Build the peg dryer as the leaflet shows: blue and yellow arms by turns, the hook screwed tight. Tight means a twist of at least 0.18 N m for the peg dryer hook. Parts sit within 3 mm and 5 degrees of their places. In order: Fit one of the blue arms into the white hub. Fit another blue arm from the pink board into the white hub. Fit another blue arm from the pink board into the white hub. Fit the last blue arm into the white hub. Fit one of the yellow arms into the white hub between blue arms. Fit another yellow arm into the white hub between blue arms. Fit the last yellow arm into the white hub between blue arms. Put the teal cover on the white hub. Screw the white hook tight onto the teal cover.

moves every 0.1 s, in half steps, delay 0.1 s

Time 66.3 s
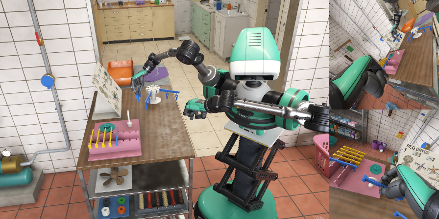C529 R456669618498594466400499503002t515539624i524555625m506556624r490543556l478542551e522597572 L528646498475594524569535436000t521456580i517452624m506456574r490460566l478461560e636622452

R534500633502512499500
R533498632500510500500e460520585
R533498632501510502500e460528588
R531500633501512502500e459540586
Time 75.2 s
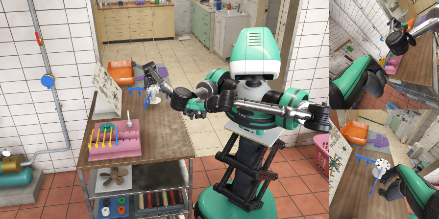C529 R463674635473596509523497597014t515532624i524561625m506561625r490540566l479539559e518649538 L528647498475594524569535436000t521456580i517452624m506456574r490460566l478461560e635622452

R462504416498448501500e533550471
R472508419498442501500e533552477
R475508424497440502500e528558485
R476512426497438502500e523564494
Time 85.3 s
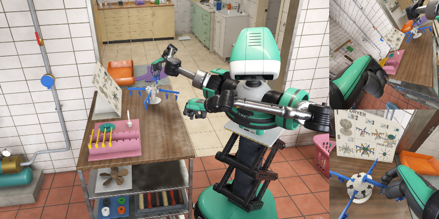C529 R478684706490594467403499526002t515538624i524554625m507555625r490543556l478542551e510641637 L528647499475594524569535436000t521456580i517452624m506456574r490460566l478461560e635622452

R502542513
R501530509
R501516504
hold
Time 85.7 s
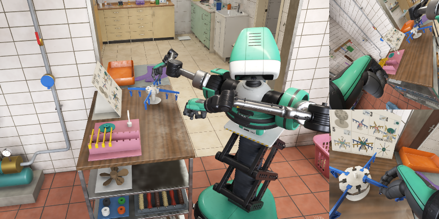C529 R479692709490594467403498526002t515538624i524555625m506555625r490543556l478542551e511643639 L528647498475594524569535436000t521456580i517452624m506456574r490460566l478461560e635622452

hold
hold
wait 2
R498504501503500500500
R497508500
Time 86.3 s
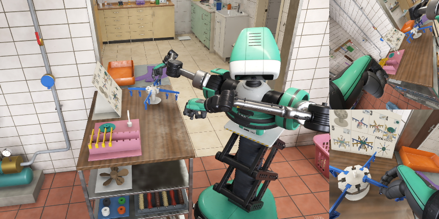C529 R479692709489594468404498526002t515538624i524555625m506555625r490543556l478542551e511643639 L528647498475594524569535436000t521456580i517452624m506456574r490460566l478461560e635622452

R497510500503500500500
R498508501
R500508500
R500508500
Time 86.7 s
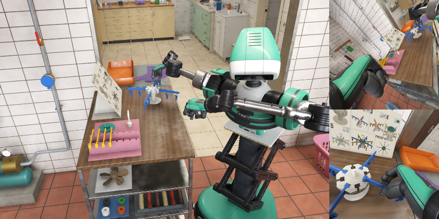C529 R478695709489595469404498526002t515538624i524555625m506555625r490543556l478542551e510643638 L528647498475594524569535436000t521456580i517452624m506456574r490460566l478461560e635622452

hold
hold
hold
R500506500507500500500t501515495i498494499m500492497
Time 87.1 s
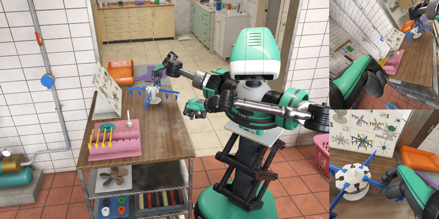C529 R478695709489595469404498526002t515538624i524555625m506555625r490543556l478542551e510643638 L528647498475594524569535436000t521456580i517452624m506456574r490460566l478461560e635622452

R502514499510500497500t502523490i497490497m499488494r500500501l500500501
R502518499t503527487i497487495m499485492
R500518500504500499500t502521491i498490496m499489494r499500500
R500512500t501507498i500497499m499496498r500500499l500500499
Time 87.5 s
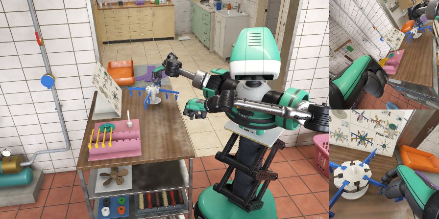C529 R478699709490596474404497526000t515539624i524554626m508554625r490543557l478542552e509642637 L528647498475594524569535436000t521456580i517452624m506456574r490460566l478461560e635622452

Rt499499500i500501500m498501500
Rt500498500i500502500m499502500
Rt500498500i500502500m500502500
Rt500498500i500503500m500503500
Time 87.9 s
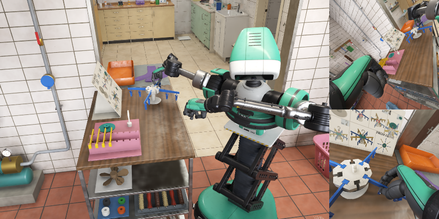C529 R478699709490596475404497526005t515536624i524557626m506557626r490543556l478542551e509642636 L528647498475594524569535436000t521456580i517452624m506456574r490460566l478461560e635622452

Rt500496500i500505500m500505500r500500502l501500501
Rt500496500r500499504l501499504
Rl501497504
Rt500499500r500498506l500499504
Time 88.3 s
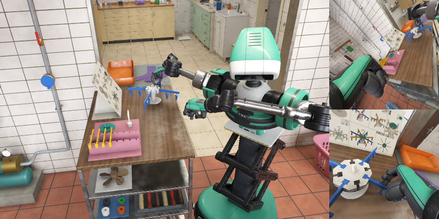C529 R478699709490596475404497526014t515532624i524561626m506561626r490542559l478541554e509642636 L528647498475594524569535436000t521456580i517452624m506456574r490460566l478461560e635622452

Rr500500504
Rr500500504l500500502
Rr500500502l500500502
Rr500500502
Rl500500502
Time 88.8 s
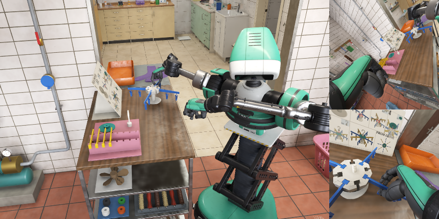C529 R478699709490596475404497526014t515532624i524561626m506562626r490541565l478540558e509642636 L528647498475594524569535436000t521456580i517452624m506456574r490460566l478461560e635622452

Rr500499502
Rr500499501
Rl501500501
R501494502l501499501
R500484500
R500466500
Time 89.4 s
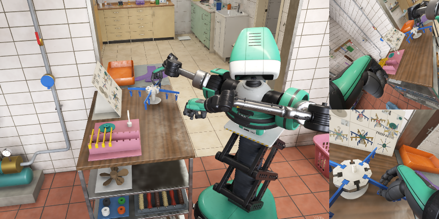C529 R478698709490596475404497526014t515532624i524561626m506562626r490540566l479539559e509642636 L528647498475594524569535436000t521456580i517452624m506456574r490460566l478461560e635622452

R500448497e499482496
R498438487499498498500e496476488
R491436470e487468472
R480446445498496501500e477464450
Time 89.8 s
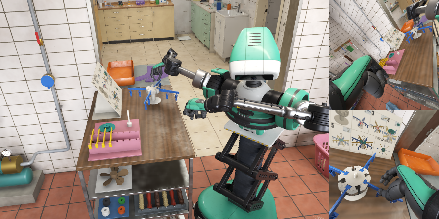C529 R477687706491596474403498525014t515532624i524561626m506562626r490540566l479539559e508637633 L528646498475594524569535436000t521456580i517452624m506456574r490460566l478461560e635622452

R471464418498494501500
R463482394497490500500
R457494378497490500500
R456500369497490500500
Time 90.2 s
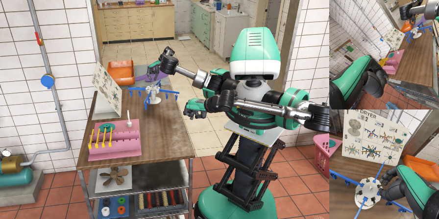C529 R470682687491596473402497520014t515532624i524561626m506562626r490540566l479539559e501629616 L528647498475594524569535436000t521456580i517452624m506456574r490460566l478461560e635622452

R454502368496488498500e485468393
R454502368496488498500e494472391
R454502368496488498500e500478394
R454502368497490500500e506486392
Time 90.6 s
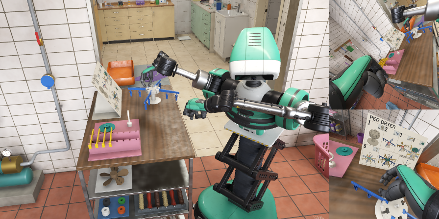C529 R461683660494595471401498513014t515532624i524561626m506562626r490540566l479539559e499623593 L528647498475594524569535436000t521456580i517452624m506456574r490460566l478461560e635622452

R454502368497490500500e513490397
R454502368497490500500e519494400
R454500371497488500500e524496406
R456500369496488498500e529500410
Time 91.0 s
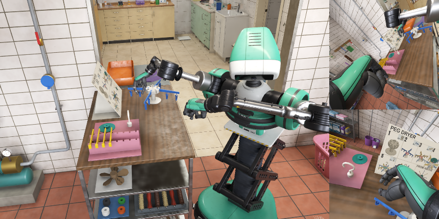C529 R452683633497595469400498506014t515532624i524561626m506562626r490540566l479539559e503622573 L528647498475594524569535436000t521456580i517452624m506456574r490460566l478461560e635622452

R456500369496490498500e532502418
R456502369497490500500e536506420
R453500369497490500500e538506429
R454500368497490500500e538508436
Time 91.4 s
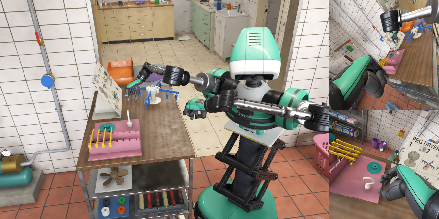C529 R443683606500594467400500499014t515532624i524561626m506562626r490540566l479539559e510623556 L528647498475594524569535436000t521456580i517452624m506456574r490460566l478461560e635622452

R454500368497490500500e534514444
R456502369497490500500e537504452
R455504372497490500500e534478476
R457506375497490500500e529458496
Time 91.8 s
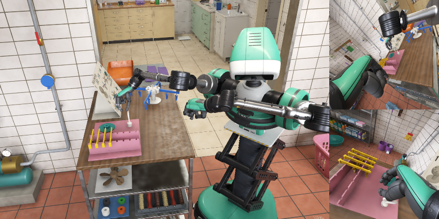C529 R434684579504594466400501492014t515532624i524561626m506562626r490540566l479539559e517623547 L528647498475594524569535436000t521456580i517452624m506456574r490460566l478461560e635622452

R461508383498492501500e523454508
R463516394498496501500e515462514
R466524404498498501500e504472519
R471528415e498486514
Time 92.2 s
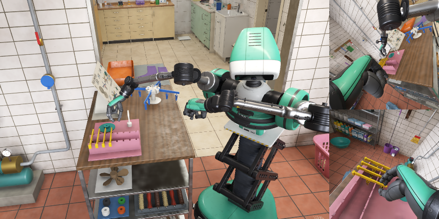C529 R427687557505593465401501487014t515532624i524561626m506562626r490540566l479539559e520615550 L528647498475594524569535436000t521456580i517452624m506456574r490460566l478461560e635622452

R475526427
R482522447
R488518462
R494508477
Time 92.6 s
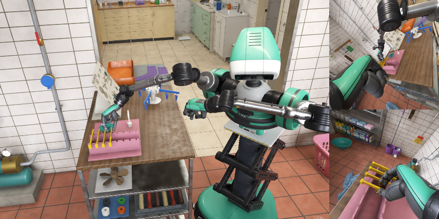C529 R423692545505593465401500487014t515532624i524561626m506562626r490540566l479539559e519618548 L528647498475594524569535436000t521456580i517452624m506456574r490460566l478461560e635622452

hold
R500500500
hold
hold
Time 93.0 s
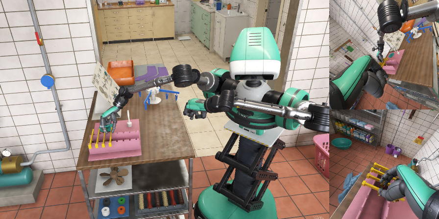C529 R422692544505593464401500487014t515532624i524561626m506562626r490540566l479539559e519618548 L528647498475594524569535436000t521456580i517452624m506456574r490460566l478461560e635622452

R502520499
R502540496500498500500
R502550499e487518502
R500540500e486514505
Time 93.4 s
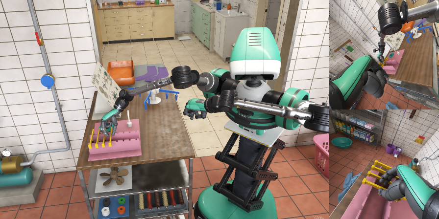C529 R423699543505593465401500486014t515532624i524561626m506562626r490540566l479539559e518621548 L528647498475594524569535436000t521456580i517452624m506456574r490460566l478461560e635622452

R501522502e495504503
R503520500t500503500i500496500m500498501
Rt500505500i500494500m500496501
Ri500494499m500496500
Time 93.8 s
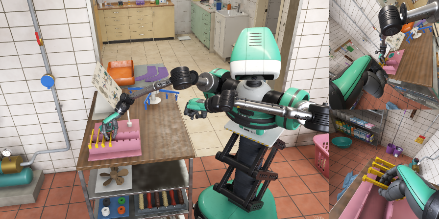C529 R423702543505593465401500487008t515534624i524559626m507556625r490540566l479539559e517621548 L528647498475594524569535436000t521456580i517452624m506456574r490460566l478461560e635622452

Rt500505500i500493499m500502500
Rt500505500i500494500
Rt500502499i499499500m500499500
Rt501505498i498497498m500496499r500500499l500500499
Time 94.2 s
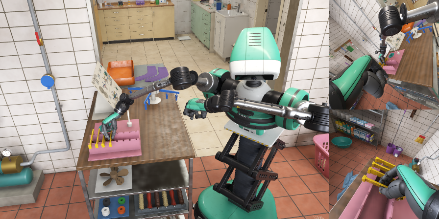C529 R423702543505593464401500487003t515538625i525555627m507556625r490540566l479539559e517622548 L528646498475594524569535436000t521456580i517452624m506456574r490460566l478461560e635622452

Rt501509496i498495497m499494498r500500497l500500497
Rt501510496l501500497
Rt501511497i499494498m499494498r500500497
Rr500500497l501501498
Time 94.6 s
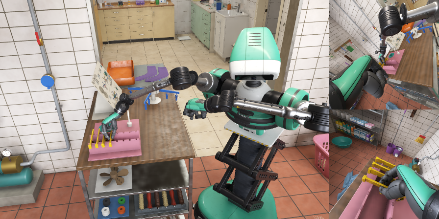C529 R423702543505593465401500486002t515538624i524555625m506555625r490540563l479539556e517622548 L528647498475594524569535436000t521456580i517452624m506456574r490460566l478461560e635622452

Rl500500498
Rr500500497l500500498
Rr500500497l500500498
R500496500
R500488500r500501497l500501498
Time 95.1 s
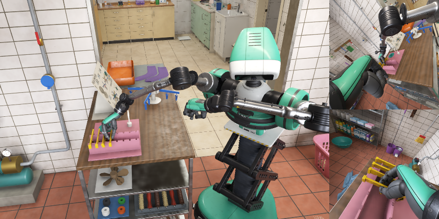C529 R423702543505593465401500486002t515538624i524555625m506555625r491540559l479539554e517622548 L528647498475594524569535436000t521456580i517452624m506456574r490460566l478461560e635622452

R500470500
R501450502
R502428503r499501499l500501499e520468503
R506412508e521448519
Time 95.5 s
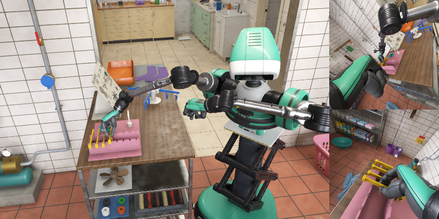C529 R423695543505593465401500486002t515538624i524555625m506555625r491541557l479540552e519618548 L528647498475594524569535436000t521456580i517452624m506456574r490460566l478461560e635622452

R510406520e523442525
R517410537r500502499l500501499e526438533
R526426560500502500500e527440537
R535442583500506500500e528444539
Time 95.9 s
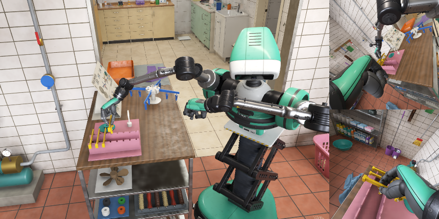C529 R425677548505593464401500487002t515538624i524555625m506555625r490542556l478542551e525605554 L528647498475594524569535436000t521456580i517452624m506456574r490460566l478461560e635622452

R542460603500512500500e528454532
R544474613500520500500e527462527
R546486622502526499500e525468524
R548494628502532499500e521474522
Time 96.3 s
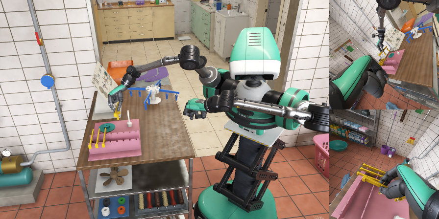C529 R433670569500593464400499497002t515538624i524555625m506555625r490543556l478542551e530597560 L528647498475594524569535436000t521456580i517452624m506456574r490460566l478461560e635622452

R548496633502534499500e517478520
R548498633502534499500e507488513
R548498633502534499500
R548500633503536500500e488506504
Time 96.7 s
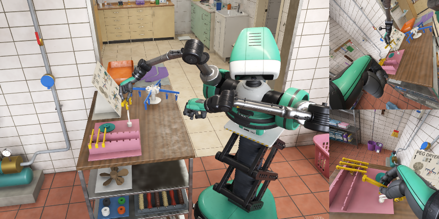C529 R442669596492593465402500520002t515538624i524555625m506555625r490543556l478542551e532593564 L528646498475594524569535436000t521456580i517452624m506456574r490460566l478461560e635622452

R548500633501536502500e480510507
R547498631503536500500e473514510
R547496631502536499500e462520512
R547498631502536499500e455524520
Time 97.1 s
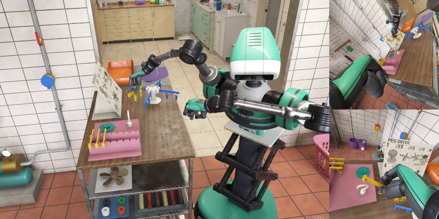C529 R452669622484594469410499544002t515538624i524555625m506555625r490543556l478542551e527596566 L528647498475594524569535436000t521456580i517452624m506456574r490460566l478461560e635622452

R548498633502536499500
R547498631503536500500e452524539
R547498631503536500500e452526547
R546498629503534500500
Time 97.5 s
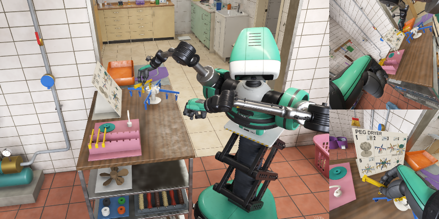C529 R461669649477594474424499565002t515538624i524555625m506555625r490543556l478542551e518600574 L528646498475594524569535436000t521456580i517452624m506456574r490460566l478461560e636622452

R548498628500534500500
R549500627500534500500
R554506616503530500500e482510572
R559516603503524500500e487510568
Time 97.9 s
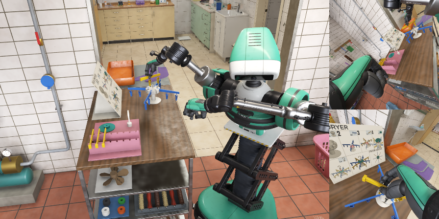C529 R470669676471594480441499581002t515538624i524555625m506555625r490543556l478542551e512603589 L528647498475594524569535436000t521456580i517452624m506456574r490460566l478461560e635622452

R563526585503518500500e477526561
R569536566e479528557
R566546551502504499500e483530552
R558554537500502500500e481536548
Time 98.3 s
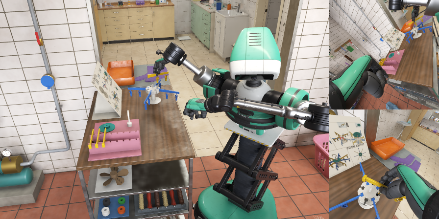C529 R483675692470594484450498586002t515538624i524555625m506555625r490543556l478542551e509608601 L528647498475594524569535436000t521456580i517452624m506456574r490460566l478461560e635622452

R546558526
R533560518
R521556512
R512546506
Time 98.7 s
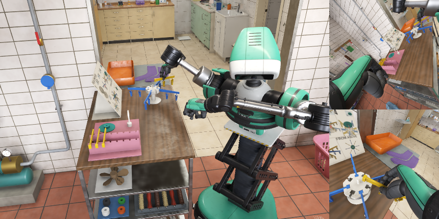C529 R492687697469594484450499587002t515538624i524555625m506555625r490543556l478542551e507613609 L528647498475594524569535436000t521456580i517452624m506456574r490460566l478461560e635622452

R507530503
R503516500
R501506502
hold
